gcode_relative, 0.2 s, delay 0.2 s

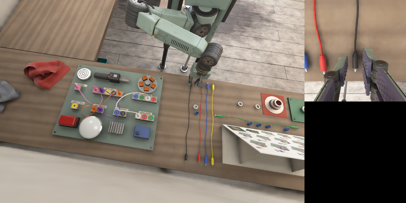R 518 12 49, -3 0 -100, -4 -100 0, 23. Base. Camera 932 -192 772, -35 -1 -94, -12 99 4

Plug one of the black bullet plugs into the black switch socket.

G91 G1 X0.0 Y0.0 Z-15.1
